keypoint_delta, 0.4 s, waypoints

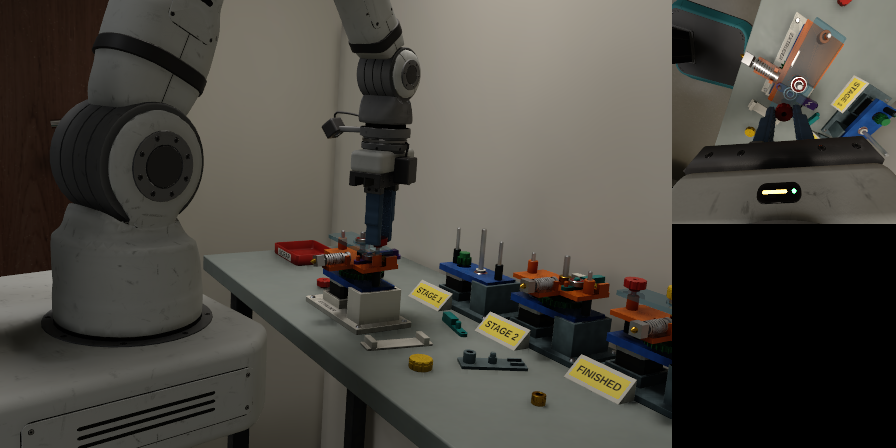R 72 215 997, 0 100 0, 49 0 87, 25. Base. Camera 349, 1 20 98, 100 -5 0

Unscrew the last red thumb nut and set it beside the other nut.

R501499501527501520467501479
